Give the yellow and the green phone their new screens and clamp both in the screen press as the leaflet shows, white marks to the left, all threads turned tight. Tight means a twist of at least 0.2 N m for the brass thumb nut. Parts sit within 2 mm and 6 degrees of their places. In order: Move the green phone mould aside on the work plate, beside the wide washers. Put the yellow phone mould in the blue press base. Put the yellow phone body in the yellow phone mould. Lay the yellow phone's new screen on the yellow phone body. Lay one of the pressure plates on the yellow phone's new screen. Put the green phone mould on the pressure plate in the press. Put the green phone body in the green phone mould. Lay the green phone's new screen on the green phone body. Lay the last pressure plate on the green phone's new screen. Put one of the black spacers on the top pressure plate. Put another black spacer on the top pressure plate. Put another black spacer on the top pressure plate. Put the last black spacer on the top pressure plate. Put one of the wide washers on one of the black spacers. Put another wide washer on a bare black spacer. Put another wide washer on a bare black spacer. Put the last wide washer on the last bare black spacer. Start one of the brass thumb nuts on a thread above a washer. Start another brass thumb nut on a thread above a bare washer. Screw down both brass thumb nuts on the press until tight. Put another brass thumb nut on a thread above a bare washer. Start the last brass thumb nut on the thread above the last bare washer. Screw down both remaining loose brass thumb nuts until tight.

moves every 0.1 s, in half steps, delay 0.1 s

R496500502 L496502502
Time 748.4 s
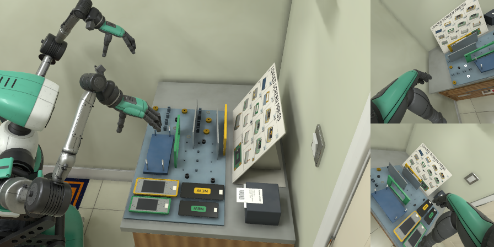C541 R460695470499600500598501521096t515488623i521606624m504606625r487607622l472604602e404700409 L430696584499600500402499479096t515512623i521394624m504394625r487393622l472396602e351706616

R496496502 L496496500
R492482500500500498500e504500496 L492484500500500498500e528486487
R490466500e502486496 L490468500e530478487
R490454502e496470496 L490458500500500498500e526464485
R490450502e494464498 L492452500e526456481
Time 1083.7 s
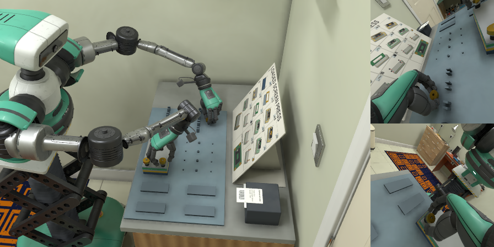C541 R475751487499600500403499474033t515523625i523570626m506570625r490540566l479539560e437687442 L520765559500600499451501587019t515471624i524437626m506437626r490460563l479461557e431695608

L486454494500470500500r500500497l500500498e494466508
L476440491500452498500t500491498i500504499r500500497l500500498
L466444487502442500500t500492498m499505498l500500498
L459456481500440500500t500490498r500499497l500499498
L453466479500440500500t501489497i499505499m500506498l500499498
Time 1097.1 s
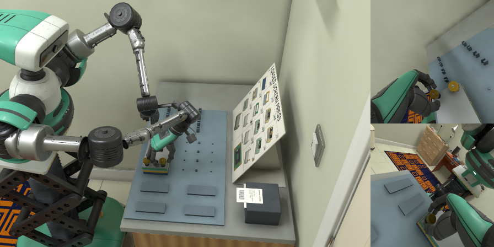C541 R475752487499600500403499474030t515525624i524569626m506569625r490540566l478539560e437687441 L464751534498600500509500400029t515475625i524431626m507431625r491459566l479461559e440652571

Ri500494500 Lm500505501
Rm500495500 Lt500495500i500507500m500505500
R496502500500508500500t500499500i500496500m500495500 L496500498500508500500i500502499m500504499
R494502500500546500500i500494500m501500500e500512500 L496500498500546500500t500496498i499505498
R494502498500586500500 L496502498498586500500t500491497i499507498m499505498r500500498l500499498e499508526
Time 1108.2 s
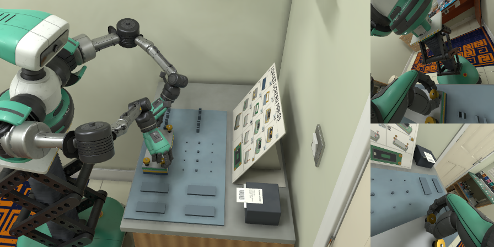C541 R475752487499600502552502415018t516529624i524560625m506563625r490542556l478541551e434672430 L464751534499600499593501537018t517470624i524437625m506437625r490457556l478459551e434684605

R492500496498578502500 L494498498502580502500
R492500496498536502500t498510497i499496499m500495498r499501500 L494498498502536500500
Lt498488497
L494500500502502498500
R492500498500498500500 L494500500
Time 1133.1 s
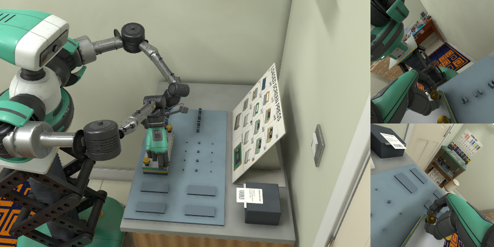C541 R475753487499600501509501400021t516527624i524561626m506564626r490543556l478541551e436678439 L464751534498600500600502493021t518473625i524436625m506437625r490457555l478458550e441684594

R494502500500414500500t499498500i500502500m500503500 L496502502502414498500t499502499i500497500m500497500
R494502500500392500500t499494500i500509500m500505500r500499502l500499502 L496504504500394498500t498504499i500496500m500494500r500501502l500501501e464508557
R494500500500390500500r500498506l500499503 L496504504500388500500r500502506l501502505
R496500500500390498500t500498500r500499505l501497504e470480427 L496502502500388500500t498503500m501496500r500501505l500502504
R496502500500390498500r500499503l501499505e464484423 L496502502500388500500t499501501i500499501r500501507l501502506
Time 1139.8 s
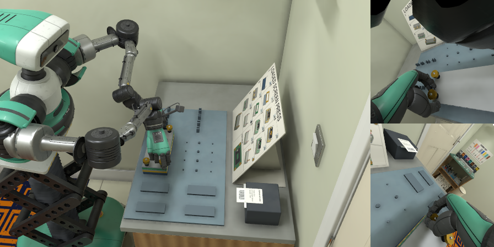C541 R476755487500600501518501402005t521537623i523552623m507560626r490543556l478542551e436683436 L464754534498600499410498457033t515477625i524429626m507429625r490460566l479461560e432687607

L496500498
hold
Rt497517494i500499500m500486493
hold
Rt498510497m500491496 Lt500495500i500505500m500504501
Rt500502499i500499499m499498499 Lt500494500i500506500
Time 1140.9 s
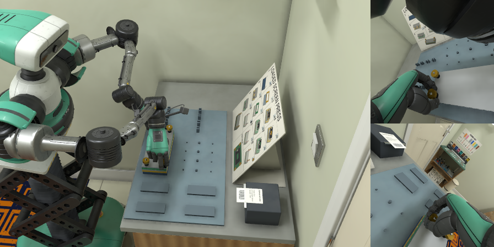C541 R476754487500600501508501400011t520533624i524555624m505562626r490543556l478542551e437685438 L464754534498600499410498457017t515470625i524438626m507437626r490460566l479461560e432687607

Rt496488499i500516500m500509499r500497504l500499503 Lt500497499i499503499m500502499
Rt495487499i499518500m500507499r500498506l501498506 L496500500500512500500t501488497i499505498m499505498r500500498l500500498
Rt497495501i500509501m501503500r500499504l501499503 L496500500500544500500t502480494i498508497m499508496r500500497e473492531
Ri500501501 L496500500500570500500t502477492i498511496m499510495l500500497
Rt500503501r500500502l500500502 L498498500498582498500t501480493r500500497
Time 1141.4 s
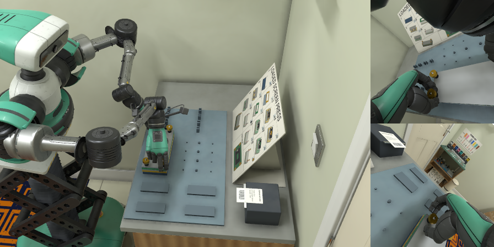C541 R475754487499600501508501400038t516520624i523574625m506571625r490540562l478540556e437684438 L464754534498600500405498470011t516467624i524442625m506440626r490460564l479461558e430686610

L498496502498584498500t499480493m500510495r500500497l501500498
Rr500500502 L498494502498584498500t498482493r500500497l501499498e439494544
Rr500500502l500500502 L498494500498584498500t496482493i498510496r500500497l501499498
Rt499500500r500500502l501499502 L496496498498584500500
Rr500500502 L496496498498584500500t491483493m500506497r500499497l500500498
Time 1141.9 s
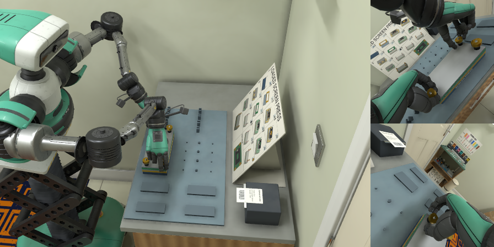C541 R475754487499600501508501400033t516523625i524571625m507571625r490540564l478540558e437685438 L464755534498600501410498543006t522464624i524442625m505443624r490460560l479460555e412685624

L496496498498582500500
L498494500498580500500t490485494m500508496l500500498
L498494500498580500500t491484494r499499498l500499498
L496494498498580500500e545490475
L496494496498582502500
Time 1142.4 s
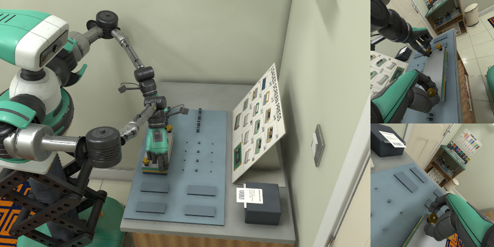C541 R475754487499600501508501400033t515523624i524571625m507571625r490540566l479539559e437684438 L464755534499600500462499593006t520464624i524442625m505444624r490459557l479459552e409685626

L496494496500584502500m501505497r500498499l500499499
L494494496500586500500
L494494496500586500500
L492494496502586502500i497512496m501503499e574504438
L490494498502586502500e572500432
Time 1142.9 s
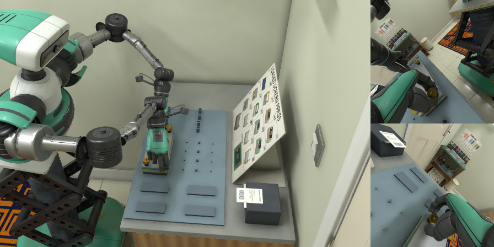C541 R476754487499600501508501400033t515523624i524571625m507571625r490540566l479539559e437685438 L465754534499600499535501594007t511465624i524441625m506445623r490457555l478458551e421686618

L490494500502586500500t502481493i497513495m500502499e568502428
L490496500502586500500e564504426
L490496502502586500500t506482494i498515495e558504426
L490496502502586500500e552502427
L490496502504586500500e546500427
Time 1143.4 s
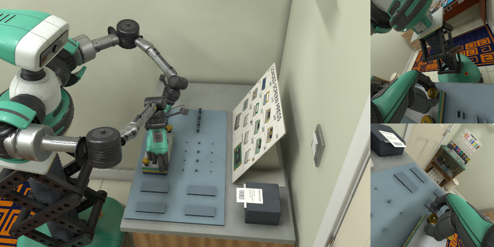C541 R475754487499600501508501400033t515523624i524571625m507571625r490540566l479539559e437685438 L465754534499600498590501543008t511465624i523440626m506445624r490457555l478458551e435685604

L490496504504578500500e538502433
L492496504504548500500
hold
hold
Lt503480492i497514494m500501500
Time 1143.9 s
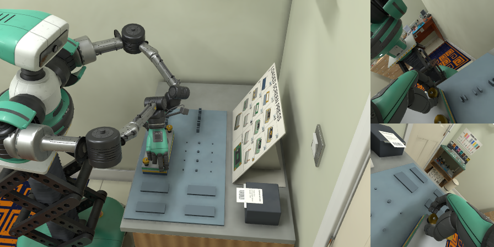C541 R475754487499600501508501400033t515523624i524571625m507571625r490540566l479539559e437684438 L464754533498600499600501493008t513466624i524441626m506445623r490457555l478458551e441685594

hold
hold
R494498502
hold
hold
hold
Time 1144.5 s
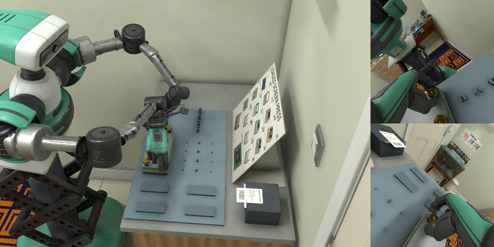C541 R475754487499600501508501400033t515523624i524571625m507571625r490540566l479539559e437684438 L465755533498600499600501493007t513465624i523441625m506445624r490457555l478458551e441685594

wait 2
Lt505481493i498515494
R494496500t500497500i500503500m500503500 Lt503486496i498510497m500501500
R494486500t500491500i500508500m500509500e502492510 Lt501496499i499503499m500501500
R496474498500498498500t500487500i500513500m500513500e500478506 L494494506t499500500i499499500m500499500
R494462492500486500500e496464494 Lt500501500i500499500m500498500
R491454478500472500500e489454474 Lt500501500i500498500m500497500
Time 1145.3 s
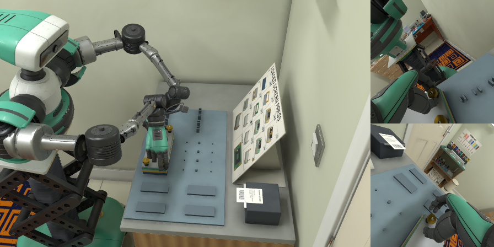C541 R475751487500600501508501400049t515516625i524579626m507579625r490540566l479539559e437681438 L464754533499600499600501493010t513468624i523440626m506445624r490457555l478458551e441685594

R487460450500452500500e477440445 Lt500501499i500498499m500498499
R482470424500436500500e459446407 Lt501504499i500494499m500492499r500501502l500501501
R480476409500430502500e443462383 Lt502511500i500489500m500484500r500502504l500502504
R477484401500430502500e425484372 Lt503519500i500485500m500479500r500504505l501503504
R477488395500428500500e404510363 Lt502519500i500483500m500479500r500502506l500502505
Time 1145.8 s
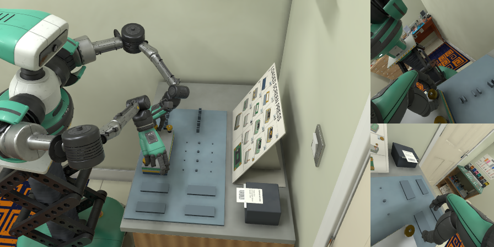C541 R473742472499600501552501415060t515510625i524584625m507584625r490540566l479539559e427667418 L464754534499600500600501493025t513474624i524433625m506434624r490458557l478459552e441684594

R477492393500428500500e384524369 Lt501511500m500488501r500501504l500500503
R475498393500428500500 Lr500501503l500500503
R475502397500428500500 Lm500500501r500500502
R477510403500428500500 Lt500503500r500500502l500500502
R482516414500432500500 L498500500l500500502
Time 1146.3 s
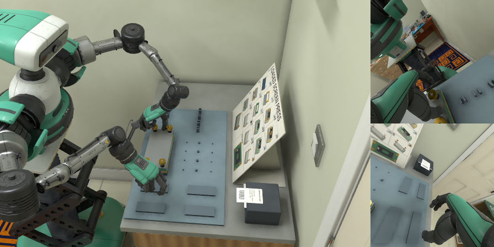C541 R467740445498600501594502465060t515510625i524584625m507584625r490540566l479539559e392674384 L464754534499600500600501493058t515489624i524416625m506415625r490461564l478461558e441685594

R486520438500444500500 L498490500r500500502
R491518460500460500500 L498478502500498500500t499504500l501500501
R494512482500480500500 L500466504500490500500
R496504494 L500462506500476500500t500501500
L502466514500456500500t500499500e488492518
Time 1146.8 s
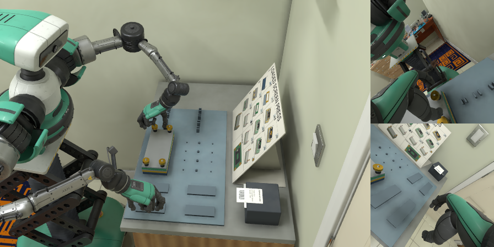C541 R465744431499600501600501509060t515510625i524584625m507584625r490540566l479539559e369685377 L464749534499600500600501496061t515492624i524416625m506416625r490460566l479461560e440683596

L507472520500440500500t500498500e481494531
L511474526498434500500e475496537
L513476528498432500500e471500539
L513474530500430500500e469502539
L513476532500430500500e467500537
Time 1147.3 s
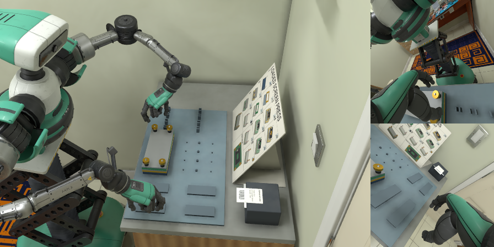C541 R465743430499600501600501509060t515510625i524584625m507584625r490540566l479539559e369685377 L467741539499600499589501546060t515491624i524416625m506416625r490460566l479461560e432681607

L515476532498432500500e465500535
L515474532498432500500e463498533
L513478532500432500500e465502529
L513476532500432500500e461502529
L515476532500432500500e463504525
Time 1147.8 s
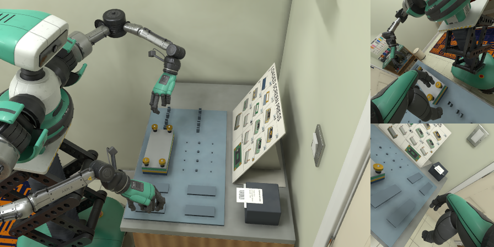C541 R465744431498600501600501508060t515510625i524584625m507584625r490540566l479539559e369685377 L472734547499600499543501590060t515491624i524416625m506416625r490460566l479461560e418680620

L515478532500432500500e465502521
L515480530500432500500
L513480530500432500500
L511484526500432500500
L509484522500434500500
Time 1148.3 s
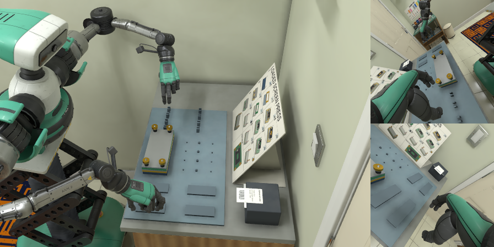C541 R465743431499600501600501508060t515510625i524584625m507584625r490540566l479539559e369685377 L477728555499600499482501598060t515491624i524416625m506416625r490460566l479461560e404682628

L504490514500446500500
L502494508500462500500
L500498504500482498500
hold
L496500500500500500500
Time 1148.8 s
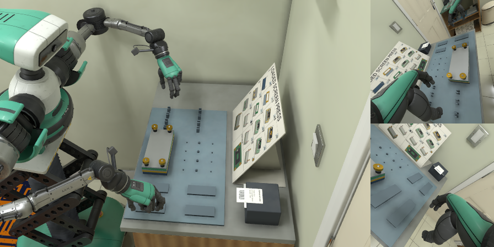C541 R465743430499600501600501508060t515510625i524584625m507584625r490540566l479539559e369685377 L479726559499600498443501582060t515491624i524416625m506416625r490460566l479461560e396683631

hold
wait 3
R498502500
L494500500
hold
hold
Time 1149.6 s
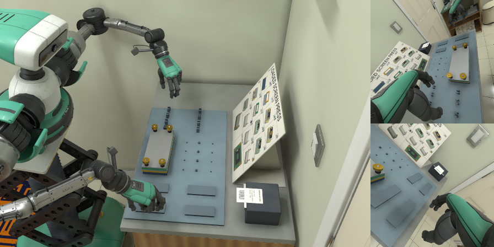C541 R465744431499600501600501508060t515510625i524584625m507584625r490540566l479539559e369685377 L479726559499600498443501582060t515491624i524416625m506416625r490460566l479461560e396683631

R496500502500498500500
R498494512500488500500
R501486526500478500500
R503474548500466500500
R508462566500458500500
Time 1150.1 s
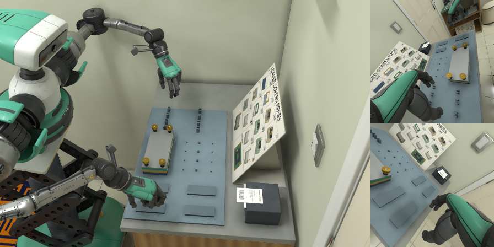C541 R465742434498600500598502519060t515510625i524584625m507584625r490540566l479539559e371684378 L479726559499600499443501582060t515491624i524416625m506416625r490460566l479461560e396683631

R508458574500456500500 L498502502
R508458576502456500500
R508458576502456500500
R508460570502456500500
R505468556502462500500
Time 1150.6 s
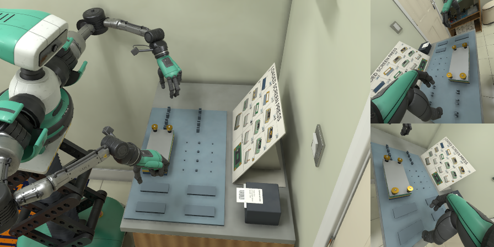C541 R468730454498600500582502557060t515510625i524584625m507584625r490540566l479539559e384676381 L479726559499600499443501582060t515491624i524416625m506416625r490460566l479461560e396683631

R503478538502472500500
R500490518502484500500
hold
hold
hold
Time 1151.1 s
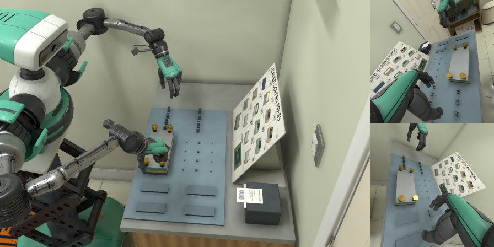C541 R470726461498600500571501571060t515510625i524584625m507584625r490540566l479539559e391673383 L479726559499600499443501582060t515491624i524416625m506416625r490460566l479461560e396683631

hold
hold
hold
hold
hold
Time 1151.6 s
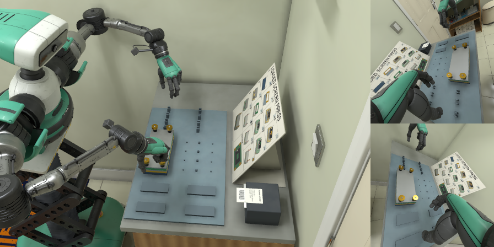C541 R470726461498600500571501571060t515510625i524584625m507584625r490540566l479539559e391673383 L479726559499600498443501582060t515491624i524416625m506416625r490460566l479461560e396683631

hold
hold
hold
hold
hold
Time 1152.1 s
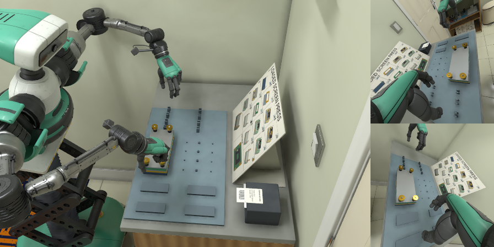C541 R470726461498600500571501571060t515510625i524584625m507584625r490540566l479539559e391673383 L479726559499600498443501582060t515491624i524416625m506416625r490460566l479461560e396683631

done
